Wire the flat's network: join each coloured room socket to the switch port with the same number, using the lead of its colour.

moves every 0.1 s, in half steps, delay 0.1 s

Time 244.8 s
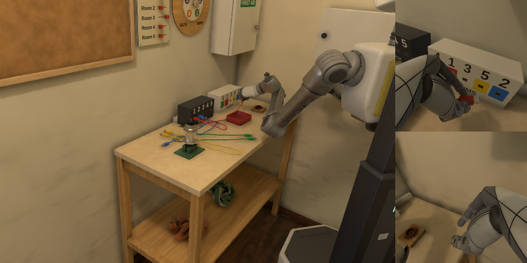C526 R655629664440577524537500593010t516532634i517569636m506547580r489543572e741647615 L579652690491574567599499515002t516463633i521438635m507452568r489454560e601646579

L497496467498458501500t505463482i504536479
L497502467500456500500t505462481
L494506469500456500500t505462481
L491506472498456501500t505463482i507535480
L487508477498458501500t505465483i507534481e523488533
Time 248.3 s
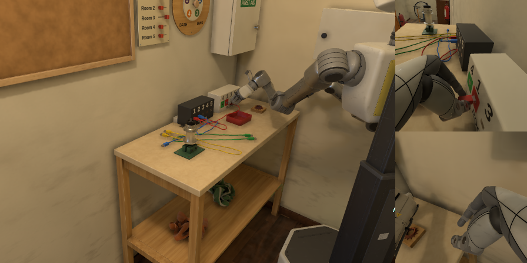C526 R655629664440576524537500593010t516532634i517569636m506547580r489543572e742647615 L559658686446579529548501588002t516462634i517438635m507451568r488454560e614627610

L482500509t504471487i506529485
L480502510t504472488i506528486
L479502511t503472488i505528487
Lt503472488
Lt503472488i506529486
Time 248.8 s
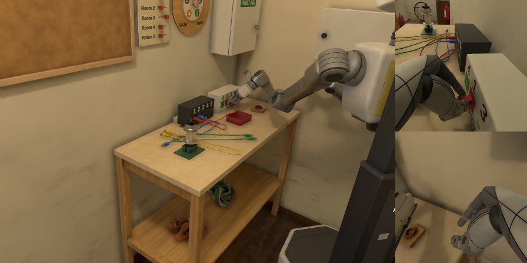C526 R656629664440576524537500593010t516532634i517569636m506547580r489543572e742647615 L558658687446579529548501588002t517462633i518437635m507451568r488454560e614626612

L485500507t503472488
Lt503472488
L486500505t502475490i505527488
L493498500t502480492i504522491
L502498496500500500500t501484494i503518493
L504498495t501486495i503516494
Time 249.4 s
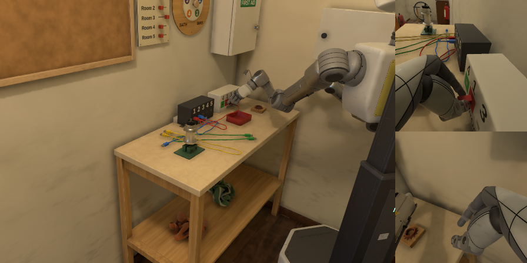C526 R655629664440576523537500593010t516532634i517569636m506547580r489543572e741647615 L558658687446579529548501588002t517462633i517437635m507451568r488454560e614626611

L504498495t501488496i502514495
L505496494t501489497i502512496
L506496495t500492498i501508497
L506498495t500497499i500503499
Lt500499500i500499500
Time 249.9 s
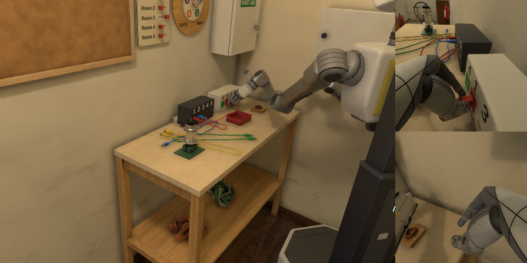C526 R655629664440577524537500593010t516532634i517569636m506547580r489543572e741647615 L558658687446579529548501588004t516464634i517437635m507451568r488454560e614627611

Lt500500499
Lt500500499i500499500
Lt500501500
Lt500503500i500497500
hold
Li500497500
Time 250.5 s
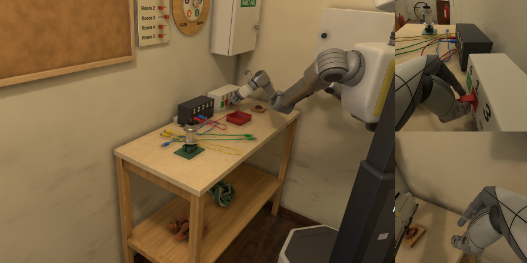C526 R655629664440576524537500593010t516532634i517569636m506547580r489543572e741647615 L559658686446579529548501588008t516466634i517434635m507451568r488454560e614627610

Lm500500503r500502504
Li499499500m500502507r501503507
Lt500501501i499499500m500504507r501503507
Lm500501507r501501506
Lr500500504
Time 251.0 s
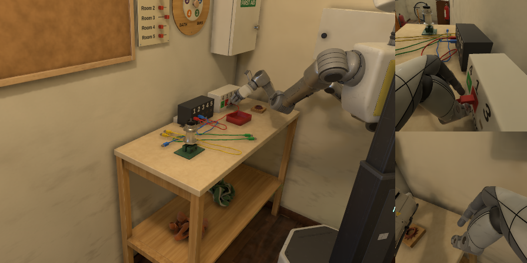C526 R655629664440576524537500593010t516532634i517569636m506547580r489543572e741647615 L559658686446579529548501588009t516468634i516431636m507454575r489457567e614627610

Lm499499504r500500503
L504494495500502500500t500501500i500499500r500500502
L511480484500508500500m500500502
L517464469501516502500
L514460452501526502500m500500501
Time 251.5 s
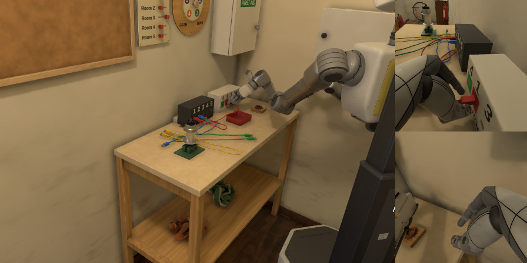C526 R655629664440576523537500593010t516532634i517569636m506547580r489543572e741647615 L560655685447579531552501586012t515469634i516429636m507453579r489457571e614631606

L509462440500532500500e466558420
L501470436500536500500
L499476436500538500500e473550412
L494482436500538500500e489548413
L490486437501538502500e486540413
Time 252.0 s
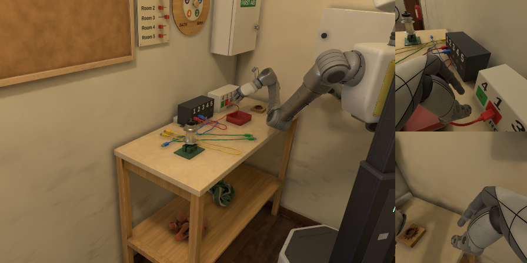C526 R655629664440576523537500593010t516532634i517569636m506547580r489543572e741647615 L562647671459579546575500566012t515469634i516429636m507453580r489457571e607645584

L488488439501538502500e475534411
L487490440501536502500e466526410
L487492440501536502500e462520408
L485492441501538502500
L484494439500538500500
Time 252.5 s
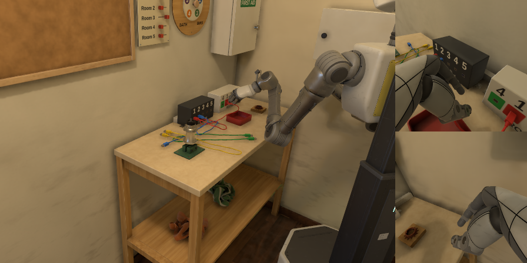C526 R655629664440576523537500593010t516532634i517569636m506547580r489543572e741647615 L559645656476578558592500538012t515469634i516429636m507453580r489457571e599652560

L482494441500536500500
L483496442500536500500
L485496444501536502500e461486399
L486496453501532502500
L489496463502524499500
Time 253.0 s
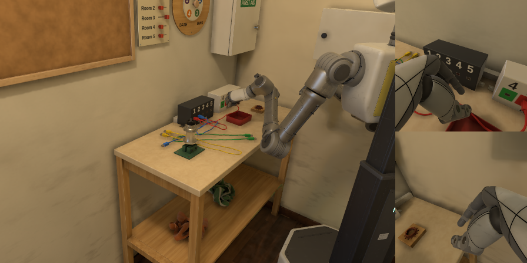C526 R655629664440576523537500593010t516532634i517569636m506547580r489543572e742647615 L555644642495578562600501507012t515469634i516429636m507453580r489457571e590650535

L496496478502512499500
L501498492500504500500
hold
hold
hold
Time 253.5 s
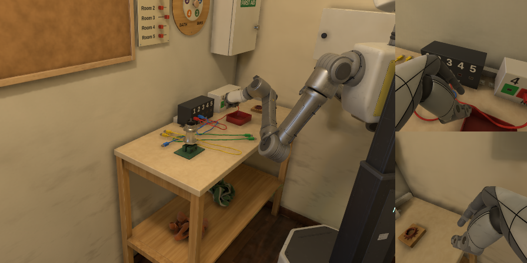C526 R655629664440576524537500593010t516532634i517569636m506547580r489543572e742647615 L554644638501578563600500499012t515469634i516429636m507453580r489457571e589649530

hold
R503494498 L502492499
R502482499e500484500 L502482499e497484502
R502466499e500466500 L502466499e497466500
R502450499e498454501 L503450498e498454501
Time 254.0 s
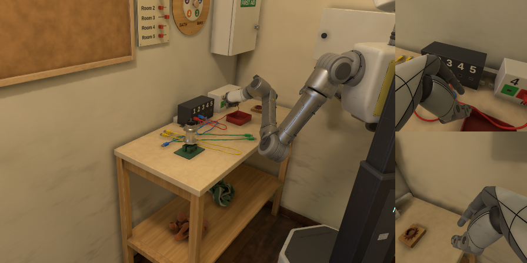C526 R655627664440576524537500593010t516532634i517569636m506547580r489543572e741644616 L554642638501578563600500499012t515469634i516429636m507453580r489457571e588646530

R503442498e494452505 L503440498e496452508
R503446498e495454504 L502446499e498454507
R502454499e500456503 L502452499e500456503
R502456499e501456502 L502454499e500456503
R503454498e500456500 L503454498e500456503
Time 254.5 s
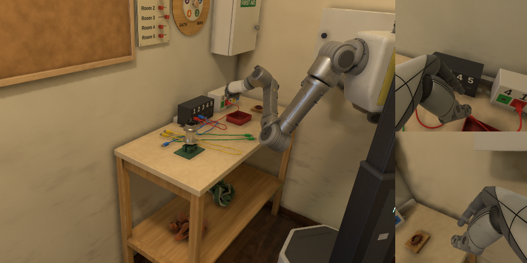C526 R655614664440577524537500593010t516532634i517569636m506547580r489543572e740632616 L554629638501578563600500499012t515469634i516429636m507453580r489457571e588635531

R503458498e502458499 L503456498e500456500
R503468498e508460497 L503466498e505458496
R504482499e508474497 Le503472498
hold
hold
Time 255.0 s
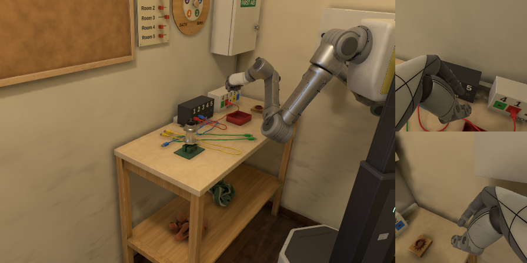C526 R655607664440577524537500593010t516532634i517569636m506547580r489543572e742625615 L554622638500578563600500499012t515469634i516429636m507453580r489457571e588627530

L503496500
hold
B500500499
B495505493
B486513481
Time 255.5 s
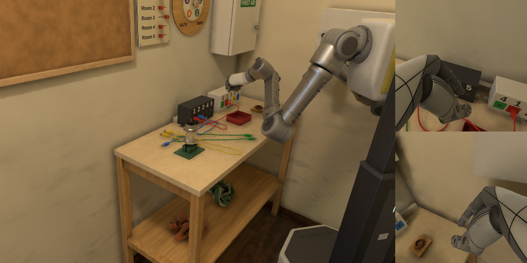C526 R655607664440577524537500593010t516532634i517569636m506547580r489543572e742625614 L554622639501578563600500499012t515469634i516429636m507453580r489457571e588627530

B474524465
L497496490 B465533452
R496494488 B459540443
B456544438
B456544437
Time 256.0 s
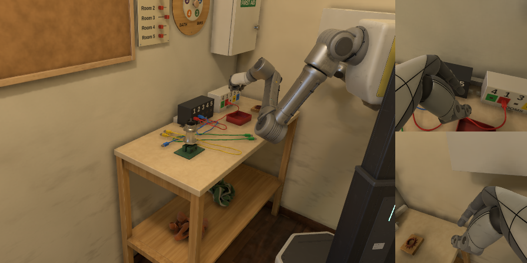C526 R664606650444576532551500586010t516532634i517569636m506547580r489543572e741625585 L560621640510578562599501484012t515469634i516429636m507453580r489457571e575627527

B459541441
B464535450
B473526462
B483516477
hold
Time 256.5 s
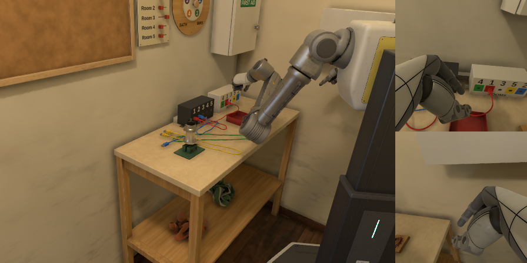C526 R670606633451576542565500576010t516532634i517569636m506547580r489543572e737625558 L566622641521578559594500466012t515469634i516429636m507453580r489457571e564627528

hold
hold
hold
hold
hold
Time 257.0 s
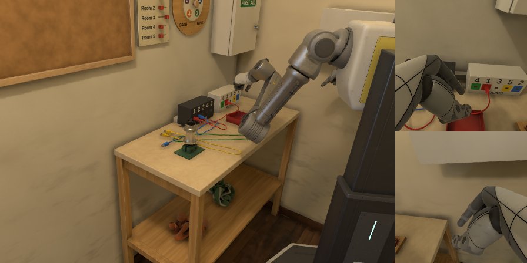C526 R671607633451576542566501575010t516532634i517569636m506547580r489543572e736625558 L567622642521578559594500466012t515469634i516429636m507453580r489457571e563627528

hold
hold
hold
hold
L498508484500508500500
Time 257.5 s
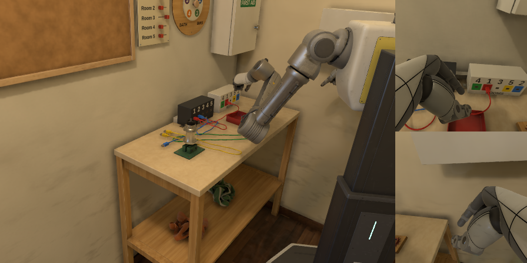C526 R671607633451576542566500576010t516532634i517569636m506547580r489543572e736625558 L567622642521578559594500466012t515469634i516429636m507453580r489457571e563627528

L493518470500518500500
L487530457502528499500
L487538450502534499500
L486542445502536499500e449458401
L485542444500538500500
